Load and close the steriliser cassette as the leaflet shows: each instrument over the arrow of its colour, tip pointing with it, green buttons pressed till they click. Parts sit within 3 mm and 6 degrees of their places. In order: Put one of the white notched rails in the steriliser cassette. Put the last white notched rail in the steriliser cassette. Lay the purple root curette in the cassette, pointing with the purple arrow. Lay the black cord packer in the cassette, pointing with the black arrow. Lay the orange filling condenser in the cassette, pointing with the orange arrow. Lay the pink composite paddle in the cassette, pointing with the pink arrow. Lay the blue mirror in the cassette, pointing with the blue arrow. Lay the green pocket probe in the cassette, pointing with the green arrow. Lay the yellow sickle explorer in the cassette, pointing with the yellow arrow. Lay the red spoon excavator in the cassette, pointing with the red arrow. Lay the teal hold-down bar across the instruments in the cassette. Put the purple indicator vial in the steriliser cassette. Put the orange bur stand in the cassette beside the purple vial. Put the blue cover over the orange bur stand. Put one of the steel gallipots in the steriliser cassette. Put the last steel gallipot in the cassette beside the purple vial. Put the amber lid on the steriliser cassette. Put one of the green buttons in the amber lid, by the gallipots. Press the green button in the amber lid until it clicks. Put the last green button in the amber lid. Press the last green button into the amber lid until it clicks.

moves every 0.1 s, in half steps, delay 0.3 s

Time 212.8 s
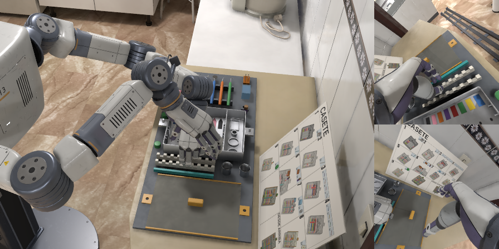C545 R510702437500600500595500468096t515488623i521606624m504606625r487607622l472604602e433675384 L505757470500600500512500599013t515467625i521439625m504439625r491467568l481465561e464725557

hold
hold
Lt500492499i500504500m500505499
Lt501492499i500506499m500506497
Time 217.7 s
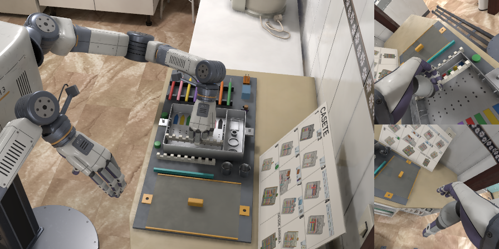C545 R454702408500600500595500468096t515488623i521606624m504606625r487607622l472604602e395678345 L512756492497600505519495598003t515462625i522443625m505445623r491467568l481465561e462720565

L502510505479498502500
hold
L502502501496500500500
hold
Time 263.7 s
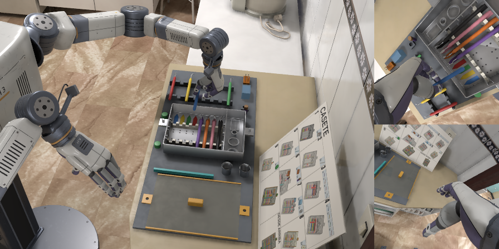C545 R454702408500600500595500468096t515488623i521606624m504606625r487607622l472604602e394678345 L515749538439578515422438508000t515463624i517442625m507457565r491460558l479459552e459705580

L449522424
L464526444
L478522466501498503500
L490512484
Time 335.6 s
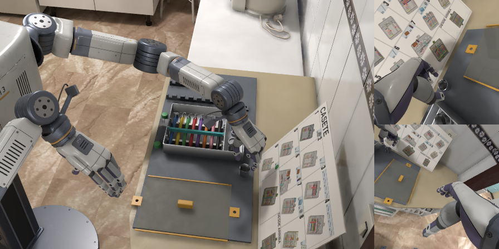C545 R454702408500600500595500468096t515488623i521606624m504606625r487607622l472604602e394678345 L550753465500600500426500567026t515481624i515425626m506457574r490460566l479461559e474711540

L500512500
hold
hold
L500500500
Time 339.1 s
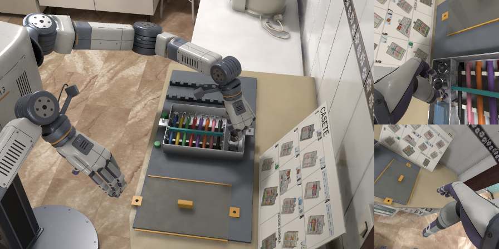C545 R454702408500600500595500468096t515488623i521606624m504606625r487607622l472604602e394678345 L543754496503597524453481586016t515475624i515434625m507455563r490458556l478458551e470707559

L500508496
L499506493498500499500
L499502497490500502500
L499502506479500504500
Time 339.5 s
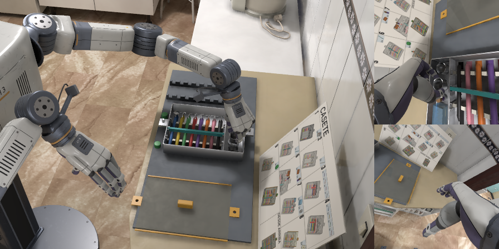C545 R454702408500600500595500468096t515488623i521606624m504606625r487607622l472604602e394678345 L543756495504597524453481586016t515475624i515434625m507455563r490458556l478458551e470708558

L503502512472500503500
L502504514473500501500
L502504510481500503500
L500506504490500502500
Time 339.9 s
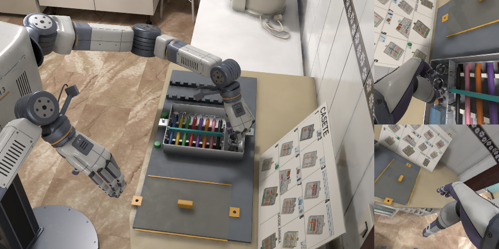C545 R454702408500600500595500468096t515488623i521606624m504606625r487607622l472604602e394678345 L543757495502599515453488588016t515475624i515434625m507455563r490458556l478458551e469710559

L500504500
L500504500
hold
hold
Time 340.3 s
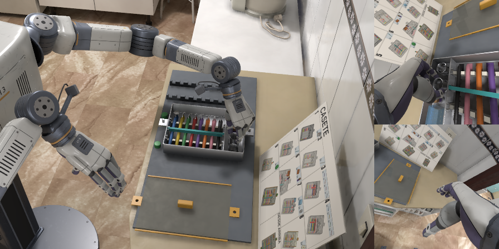C545 R454702408500600500595500468096t515488623i521606624m504606625r487607622l472604602e394678345 L544757496501600504453497588016t515475624i515434625m507455563r490458556l478458551e467712563

hold
Lt500496499i500504499
Lt500501500i500499500
Lt500502500i500498500
Lt500503500i500497500
hold
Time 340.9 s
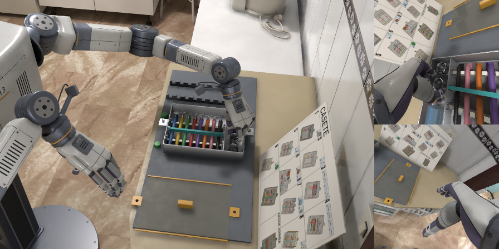C545 R454702408500600500595500468096t515488623i521606624m504606625r487607622l472604602e394678345 L544758496501600504453497588017t515476624i515433625m507455563r490458556l478458551e467713563

Li500497500m500500501r500500501l500500501
Li500497500m500501505r500500503
Lm500500506r500501503l501502505
Lm500500506r500502507l500501503
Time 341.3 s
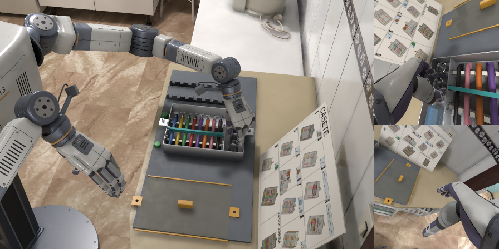C545 R454702408500600500595500468096t515488623i521606624m504606625r487607622l472604602e394678345 L544758496501600504453497588021t515479624i515430625m507455563r490458556l478458551e467713563

Lm500500505l501503504
Lm500501505r500500504l501502503
Lr500500502l501501503
Lr500500502
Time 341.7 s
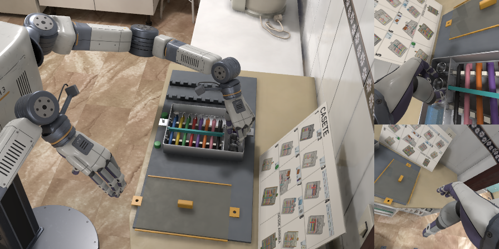C545 R454702408500600500595500468096t515488623i521606624m504606625r487607622l472604602e394678345 L544758496501600504453497588023t515479624i515428625m507455570r490460562l478460555e467713563

L500498500
L500486500l500499501
L500472500
L500464500
L500466500
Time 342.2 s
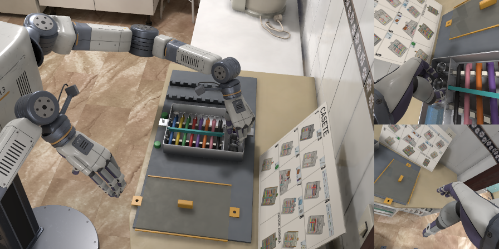C545 R454702408500600500595500468096t515488623i521606624m504606625r487607622l472604602e394678345 L544758496501600504453497588022t515479624i515427625m507456574r490460566l479461559e467713563

L500480500
hold
hold
Lt500495500i505505500m499505501r500506499l502504500
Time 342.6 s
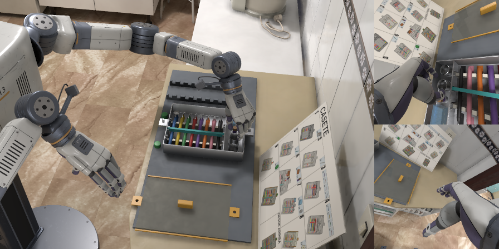C545 R454702408500600500595500468096t515488623i521606624m504606625r487607622l472604602e394678345 L544752496501600504453497588022t515479624i515427625m507456574r490460566l479461559e468710563

Lm499500506
Li505504500m499497509r500505500
Lm500496509r500503501l501502501
Lm500496509
Lm500495509
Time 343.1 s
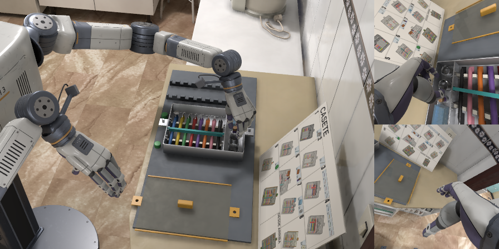C545 R454702408500600500595500468096t515488623i521606624m504606625r487607622l472604602e394678345 L544751496501600504453497588016t515476624i519431625m506459576r490464566l480464559e468710563

Lm499494509
Lm499494508
Lm500496507
Lm500497506
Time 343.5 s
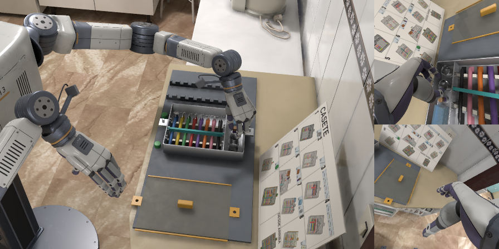C545 R454702408500600500595500468096t515488623i521606624m504606625r487607622l472604602e394678345 L544751496501600504453497588017t515474624i521432625m506453589r491467567l480466560e468710563

Lm500499505
Lm500499505
Lm500499505
L492496488500504500500m500499505
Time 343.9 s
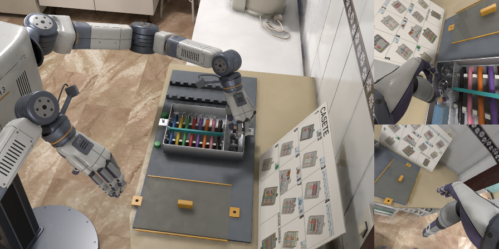C545 R454702408500600500595500468096t515488623i521606624m504606625r487607622l472604602e394678345 L544751496501600504453497588020t515474624i521432625m505447598r491467567l480466560e468710563

L480490462500510500500m500499505
L466488434500518500500m500498505
L454492411499524502500m500498505e515498467
L447496399499528502500m500498505
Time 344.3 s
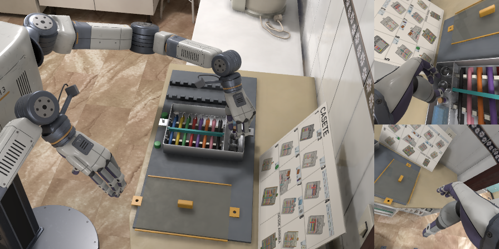C545 R454702408500600500595500468096t515488623i521606624m504606625r487607622l472604602e394678345 L543750495501600504455497589020t515474624i521432625m505446606r491467567l480466560e468710563

L445498394497530501500m499497504
L443500393497530501500m499497504
L443500393497530501500m500497504
L444500396499530502500m500498504
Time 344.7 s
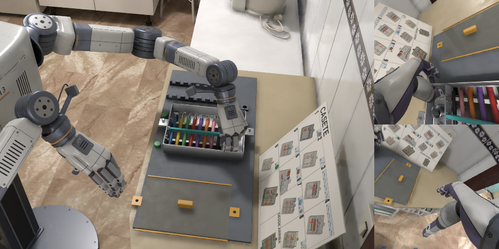C545 R454702408500600500595500468096t515488623i521606624m504606625r487607622l472604602e395678345 L533749477501600503470497595021t515474624i521432625m505443613r491467567l480466560e470710557

L445500394499530502500m500497504
L447508399497528501500m500497504
L451520405497528501500m500497504
L459530425497524501500m500497504e500510441
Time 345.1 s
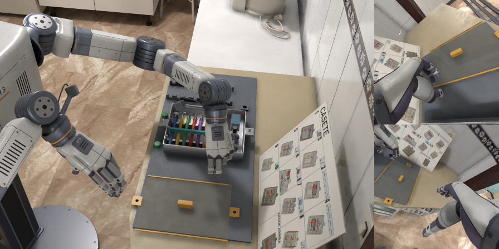C545 R454702408500600500595500468096t515488623i521606624m504606625r487607622l472604602e395678345 L522749456501600502491498600023t515474624i521432625m504439618r491467567l480466560e473712545

L470532445499518502500m500496504
L484526468499510502500
L491514485
L499504497498502499500
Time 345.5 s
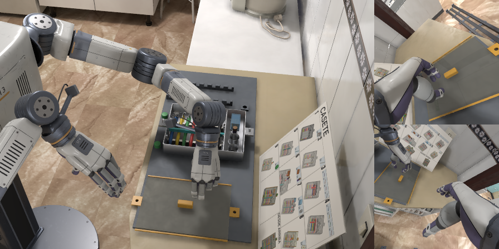C545 R454702408500600500595500468096t515488623i521606624m504606625r487607622l472604602e395678345 L513753438500600500509500600026t515474624i521432625m504435624r491467567l480466560e474714530

hold
hold
L485492495
L468488492
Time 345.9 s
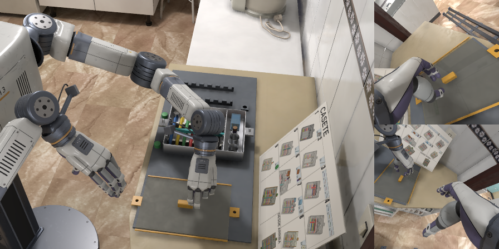C545 R454702408500600500595500468096t515488623i521606624m504606625r487607622l472604602e395678345 L512756435500600500513500599027t515474624i521432625m504433625r491467567l480466560e474716527

L462496492
L469508495
L482510496
L494506499
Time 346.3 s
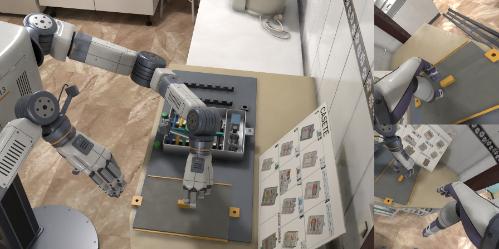C545 R454702408500600500595500468096t515488623i521606624m504606625r487607622l472604602e394678345 L508754434500600500513500599027t515474624i521432625m504433625r491467567l480466560e474716528

hold
hold
hold
L498516499
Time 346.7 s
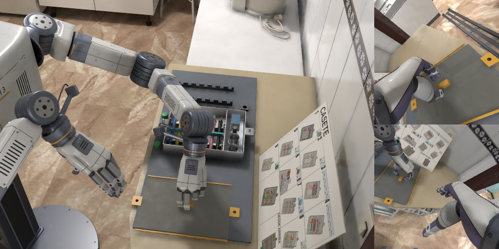C545 R454702408500600500595500468096t515488623i521606624m504606625r487607622l472604602e394678345 L504756434500600500513500599027t515474624i521432625m504433625r491467567l480466560e473717529

L498530499500498500500
L498534499
L500524500
L500514500
hold
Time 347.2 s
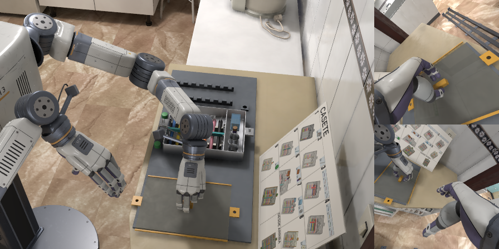C545 R454702408500600500595500468096t515488623i521606624m504606625r487607622l472604602e394678345 L504759434500600500512500599027t515474624i521432625m504433625r491467567l480466560e473719529

hold
Lt500493500i500504500m500505500
Lt499492500i501505500m499507498
Lt499491500i500505500m500507498
Lt500490499i500506499m500507498
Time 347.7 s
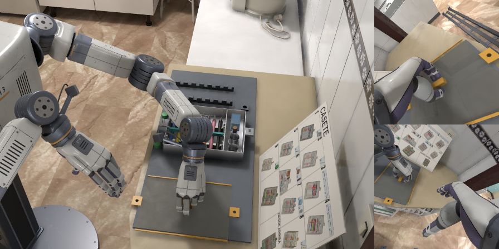C545 R454702408500600500595500468096t515488623i521606624m504606625r487607622l472604602e394678345 L504762434500600500512500599026t515474624i521432625m504433625r491467567l480466560e472720529

L500500500t501489499i500506499m500507498
Lt501487498i500507499
Lt501485496i500507498
Lt501483495i499508497
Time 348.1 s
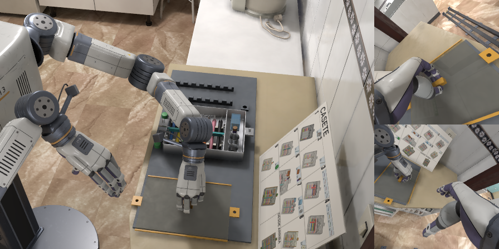C545 R454702408500600500595500468096t515488623i521606624m504606625r487607622l472604602e394678345 L504762434500600500512500599013t514467625i522439625m504439624r491467567l480466560e472720529

Lt501482495
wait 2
L500470500
L502438505
L510418531e515460529
L514424566
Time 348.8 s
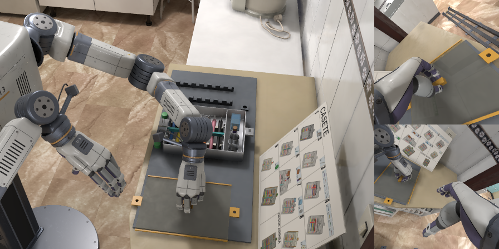C545 R454702408500600500595500468096t515488623i521606624m504606625r487607622l472604602e394678345 L504762434500600500512500599011t514465626i522439625m503439625r491467567l480466560e472720529

L520446597
L524472612
L527492620
L528494618
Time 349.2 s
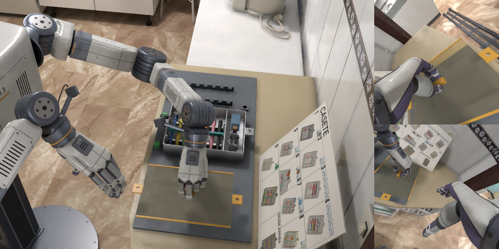C545 R454702408500600500595500468096t515488623i521606624m504606625r487607622l472604602e394678345 L506749440500600500512500599011t514465626i522439625m503439625r491467567l480466560e474714535

L526494617
L526492617e477486575
L527492620e473484574
L528494618e475482565
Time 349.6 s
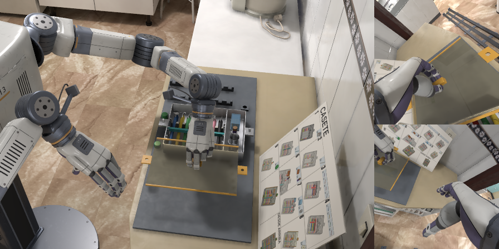C545 R454702408500600500595500468096t515488623i521606624m504606625r487607622l472604602e394678345 L511745463500600500512500599011t514465626i522439625m503439625r491467567l480466560e471713552

L526496613
L522498602
L518500583500502500500
L512502560
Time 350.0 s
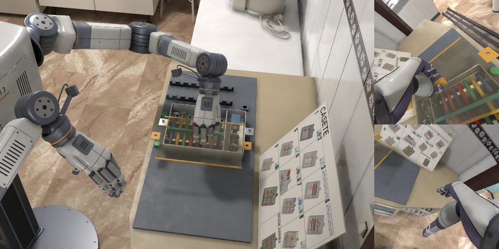C545 R454702408500600500595500468096t515488623i521606624m504606625r487607622l472604602e394678345 L516744487500600499512501599011t514465626i522439625m503439625r491467567l480466560e466711567

L508500532
L503500512
hold
hold
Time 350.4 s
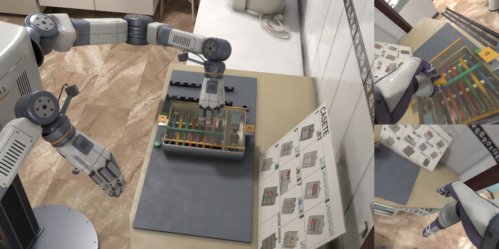C545 R454702408500600500595500468096t515488623i521606624m504606625r487607622l472604602e394678345 L520745504500600499513501599011t514465626i522439625m503439625r491467567l480466560e461709574

hold
L499500497504500500500
L497504497511502496500
L497508497511502496500
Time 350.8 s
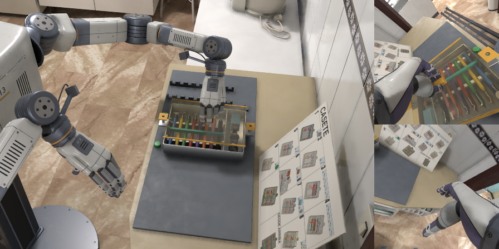C545 R454702408500600500595500468096t515488623i521606624m504606625r487607622l472604602e394678345 L520745506500600499513501599011t514465626i522439625m503439625r491467567l480466560e461709575

L498506499
L499506502
L499506502
L500506500
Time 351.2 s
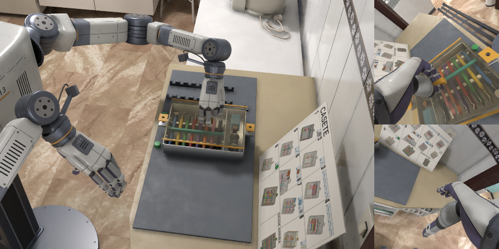C545 R454702408500600500595500468096t515488623i521606624m504606625r487607622l472604602e395678345 L520746505502600505514495599011t514465626i522439625m503439625r491467567l480466560e462709574

L500508500
L498508499
L498510499
L500508500
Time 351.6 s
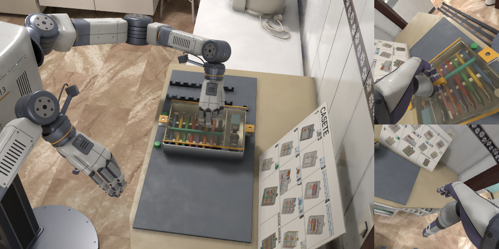C545 R454702408500600500595500468096t515488623i521606624m504606625r487607622l472604602e395678345 L520748506502600505514495599011t514465626i522439625m503439625r491467567l480466560e462709574

L500508500
hold
L498500499
hold
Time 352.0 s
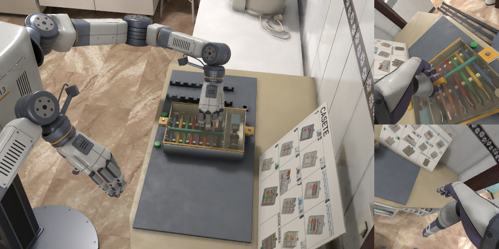C545 R454702408500600500595500468096t515488623i521606624m504606625r487607622l472604602e394678345 L520750506502600505513495599011t514465626i522439625m503439625r491467567l480466560e461710574

hold
Lt501502499i500496500m500495500
Lt504507500m500496499
Lt506505499i499496500m500496499
L500502500t505508499i500495500m500495500
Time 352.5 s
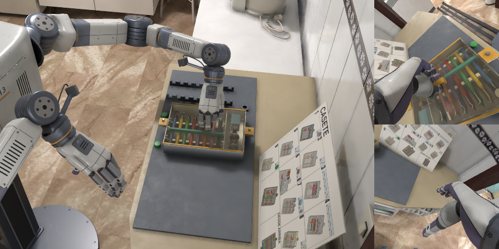C545 R454702408500600500595500468096t515488623i521606624m504606625r487607622l472604602e394678345 L520750505502600505514495599011t514465626i522439625m503439625r491467567l480466560e461710574

Lt499508499i500497500m500497501
Lt496504500i500499500
L500500500m501500501
Lt498498500
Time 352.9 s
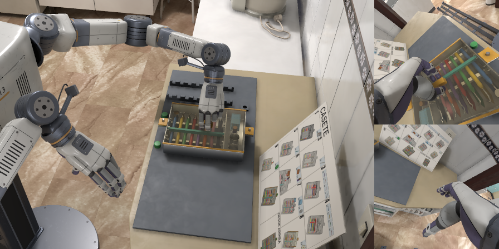C545 R454702408500600500595500468096t515488623i521606624m504606625r487607622l472604602e394678345 L520750505502600505513495599025t520473625i521433625m503433624r491467567l480466560e461710574

Lt499498500
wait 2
L500470500499500497500
L496438500500502496500
L475414493497504492500e497466521
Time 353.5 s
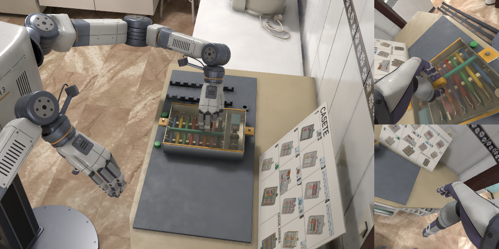C545 R454702408500600500595500468096t515488623i521606624m504606625r487607622l472604602e394678345 L520750505502600505514495599027t516474625i521433625m504432625r491467567l480466560e461710574

L448416483496508489500
L417438476495510487500
L396466468493510486500
L388490467493508486500
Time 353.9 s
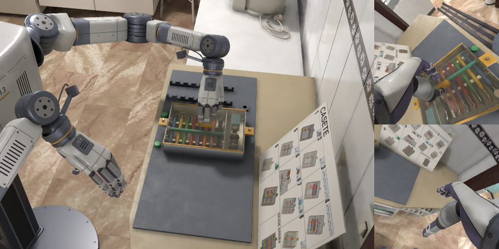C545 R454702408500600500595500468096t515488623i521606624m504606625r487607622l472604602e394678345 L519741505505600504515495599026t515474625i521433625m504432625r491467567l480466560e461707576

L388508465493508486500
L406542471493508486500
L425576477492510488500
L447598485494510489500
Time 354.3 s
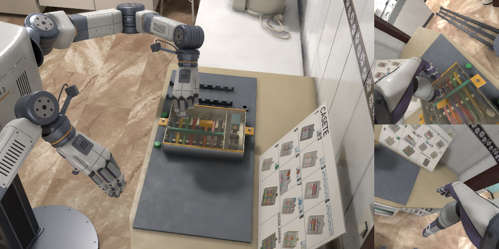C545 R454702408500600500595500468096t515488623i521606624m504606625r487607622l472604602e394679345 L500732499515599500521497598026t515474625i521433625m504432625r491467567l480466560e455704585

L465598491494508489500
L476582494495506491500
L482560496496504494500
L490532498498504495500
